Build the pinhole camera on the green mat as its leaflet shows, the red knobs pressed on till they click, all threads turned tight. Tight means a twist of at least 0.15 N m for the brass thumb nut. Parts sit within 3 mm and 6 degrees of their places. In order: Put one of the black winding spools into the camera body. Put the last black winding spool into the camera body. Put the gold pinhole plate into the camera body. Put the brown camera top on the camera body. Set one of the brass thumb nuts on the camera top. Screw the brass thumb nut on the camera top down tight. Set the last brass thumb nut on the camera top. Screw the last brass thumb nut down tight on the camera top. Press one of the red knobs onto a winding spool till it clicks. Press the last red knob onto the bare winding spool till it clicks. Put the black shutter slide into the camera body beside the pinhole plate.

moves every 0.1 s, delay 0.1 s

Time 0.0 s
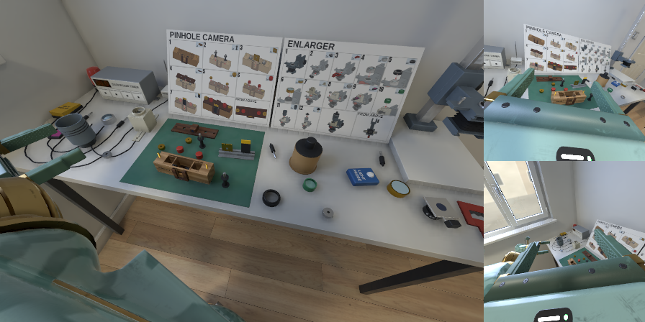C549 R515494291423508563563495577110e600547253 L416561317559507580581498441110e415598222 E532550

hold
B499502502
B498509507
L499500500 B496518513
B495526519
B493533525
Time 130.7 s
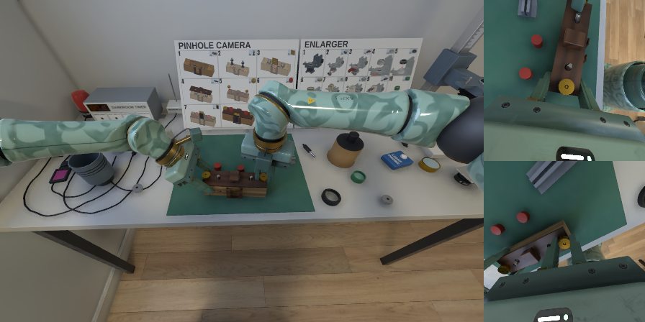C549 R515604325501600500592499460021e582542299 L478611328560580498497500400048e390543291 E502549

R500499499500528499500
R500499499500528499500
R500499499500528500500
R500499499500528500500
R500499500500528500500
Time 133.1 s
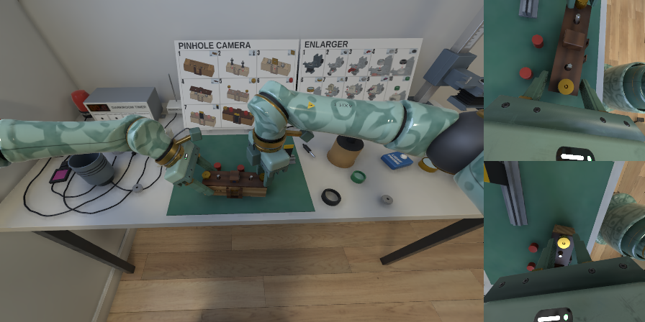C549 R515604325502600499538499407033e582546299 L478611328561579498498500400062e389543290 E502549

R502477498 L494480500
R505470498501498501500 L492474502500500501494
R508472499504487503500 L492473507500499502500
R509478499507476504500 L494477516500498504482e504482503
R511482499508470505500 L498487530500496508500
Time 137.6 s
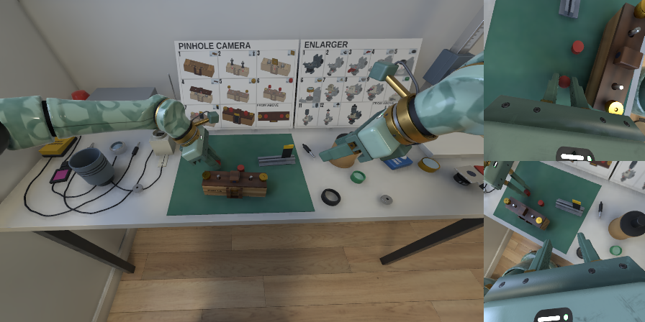C549 R548573321466584542577500564050e628535261 L480611348548588504508500400022e403540300 E502549

L500468499
L500469498499500501500
L502469497e500480499
L507471494499499500500e501481499
L518480485500497500500
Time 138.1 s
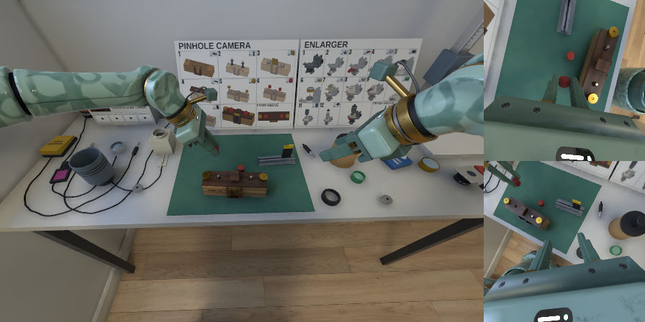C549 R548573321466584542577500564050e628535261 L481594346548588503509499400022e402530299 E502549

L530490476500494500500
L538496469500493500500
L541499467500493500500
L537502470500493500500
L530505475500494500500
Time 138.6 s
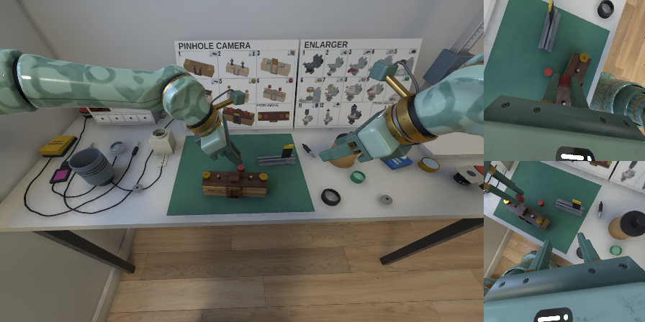C549 R548573321466584542577500564050e628535261 L501592332547588510521500402022e410525302 E502549

L518508484
L508510492
L502507498
hold
hold
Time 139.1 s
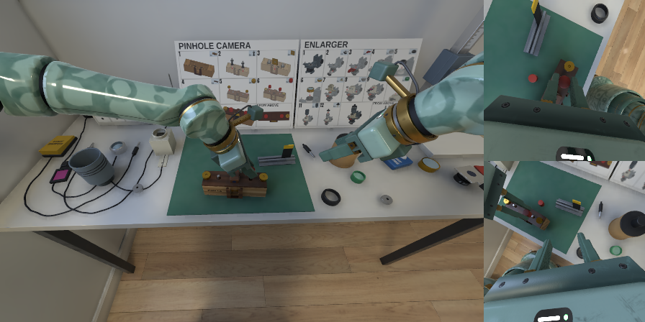C549 R548573321466584542577500564050e628535261 L506596328546588511523500403022e414526303 E502549

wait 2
L500501500500499500500
L501503500500499499500
L501505500
L501505501501500499500
L501505500e503499501
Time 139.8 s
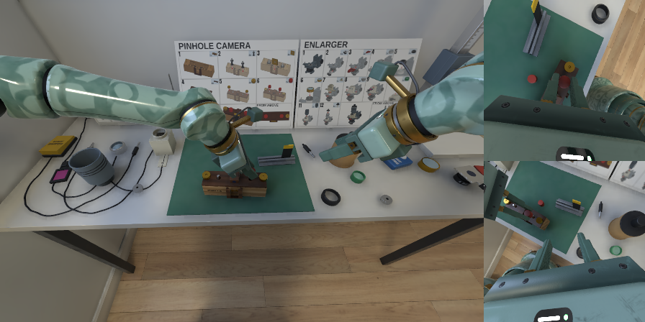C549 R548573321466584542577500564050e628535261 L506598328547588511524499403022e414527304 E502549

L501505500e502499501
L500505500
L500505500
L500504499
L500504499
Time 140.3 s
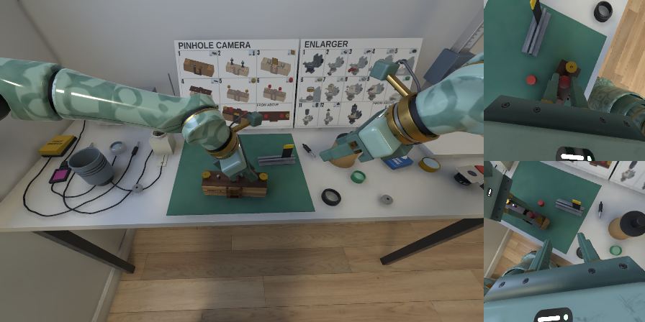C549 R548572321466584542577500564050e628534261 L506600328547587512524500403022e415528304 E502549

L500505499
L500505500
hold
L500499499
hold
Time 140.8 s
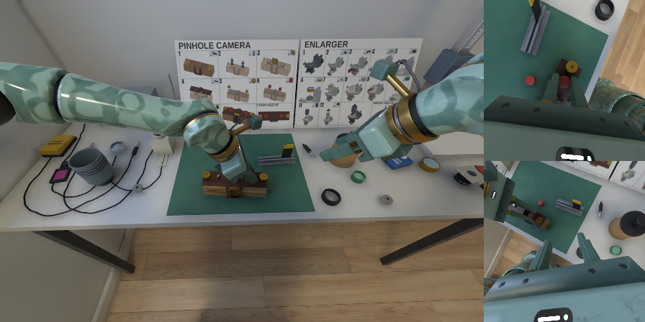C549 R548572321466584542577500564050e628535261 L506602328548587512524500403022e415529304 E502549

hold
hold
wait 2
L500502500
L500504500
L501505500
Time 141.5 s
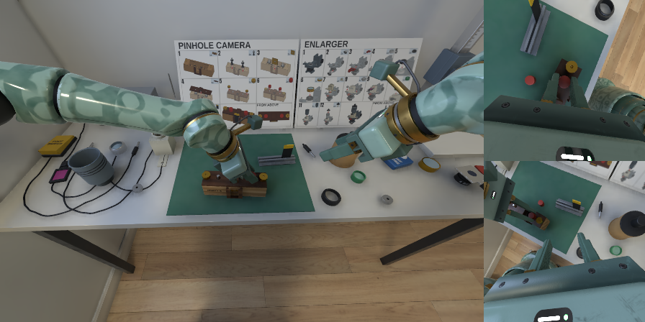C549 R548572321466584542577500564050e628534261 L507602328548587512524500403022e415529304 E502549

L501507500
L501509500
L502511500
hold
hold
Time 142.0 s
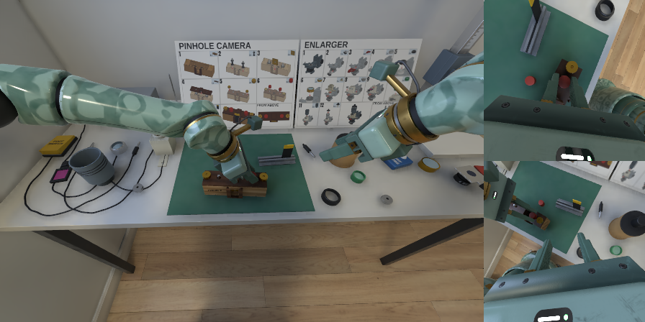C549 R548572321466584542577500564050e629535262 L507602329548587512524501403022e416530305 E502549

L501507499
L500505499
L499502499
L499500499
L499499499
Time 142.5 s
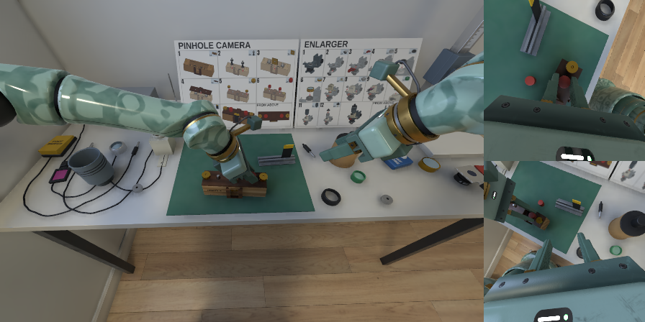C549 R548572321466584542577500564050e628534261 L506602328548587512524500403022e415529304 E502549

hold
hold
hold
L500500499500500500510
hold
hold
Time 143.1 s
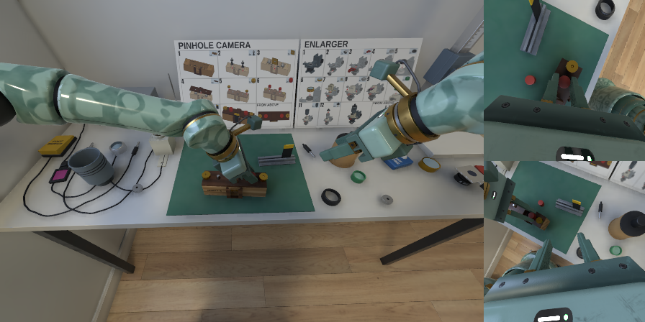C549 R548572321466584542577500564050e628534261 L506602328547587512524500403032e415529304 E502549

L500499500
hold
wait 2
R495499503500496500500 L499493499
R488499507500491500497 L496486499
R476500513500484499500 L490476498500499500500
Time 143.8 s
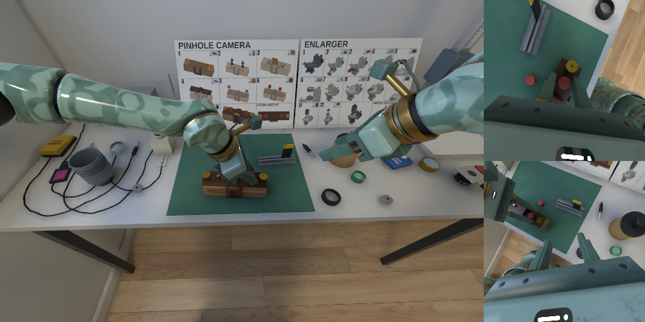C549 R546572322464584540574500567050e627534264 L506600328547587512524500403032e414527304 E502549

R466500519500477499497 L483469498500497500500
R459499524499472499500 L471467499501490499500
R456499527499469498500 L459469499501483499500
R455499528500467498500 L450472500500480499500e456482470
R455500527501467499500 L445476500500479499509e457487466
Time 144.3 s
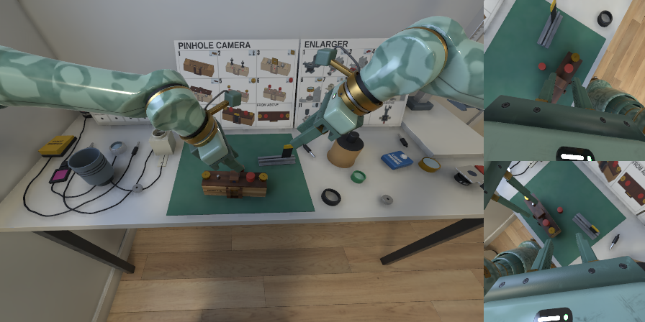C549 R527572334452586518535500594045e609534285 L491584327546586521541501409032e397518293 E502549

R461506522500470499500 L443480499501479499500e456494462
R467512517500475499500 L442483499501480499510e457500459
R476519511500486500500 L441487499501481499500e460507457
R484524507501495500500 L441489499501482499500e463509454
R490528502 L445491498501483499500
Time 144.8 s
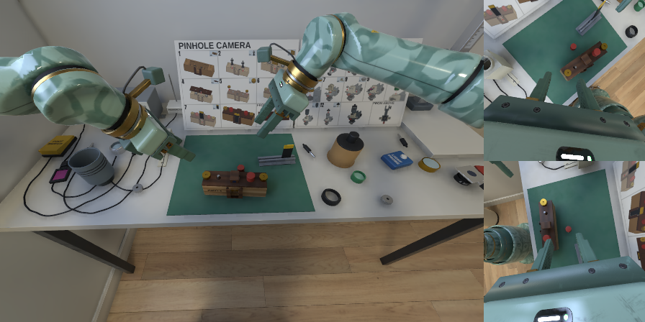C549 R509579344450587495493501600045e589536297 L460575327538584538571500429049e375519271 E502549

R491528499 L452492499500485500500
R492529499 L465495499500489500500
R493529500 L478497500500493500500
R493529499 L489499500
R493529499
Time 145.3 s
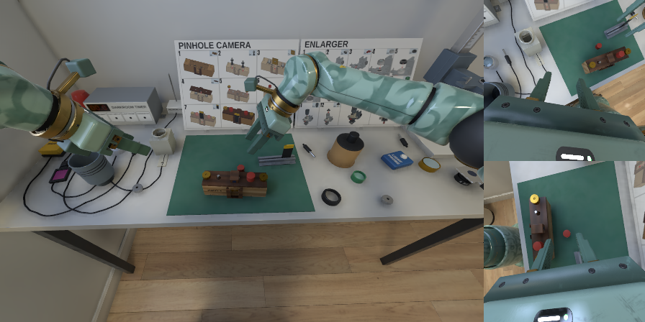C549 R505595344451587496493500600045e586545298 L441572326531584545584499445049e367524258 E502549

R493529499
R492527499
R493522499
R496516499
R498508500
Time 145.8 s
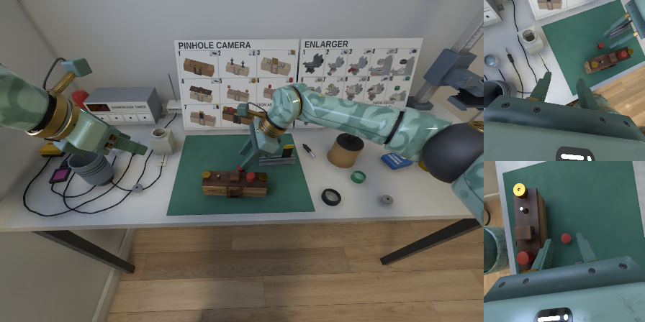C549 R501609343451587496493500600045e582552298 L441572326530584545584499445049e367524258 E502549

hold
hold
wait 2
R500502499
R498506499500500500493
R497511499
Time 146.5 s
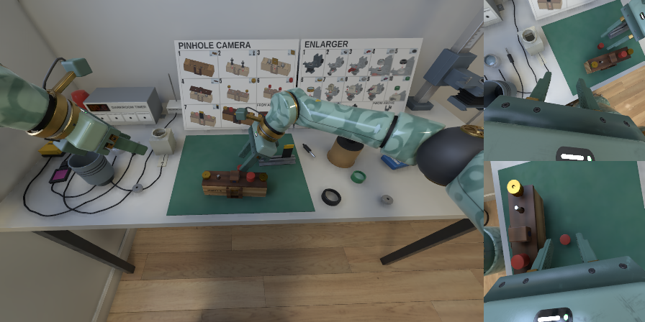C549 R500611343451587496493500600045e581553298 L441572327530584545584499445049e367524258 E502549

R497513500
R497511500
R497508499
R498504499
hold
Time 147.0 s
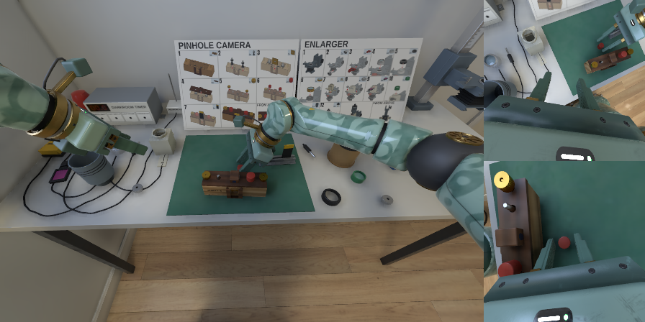C549 R499617343451587496493500600038e579556298 L441572327530584545584499445049e367524258 E502549

hold
R501499500500501500463
hold
hold
hold
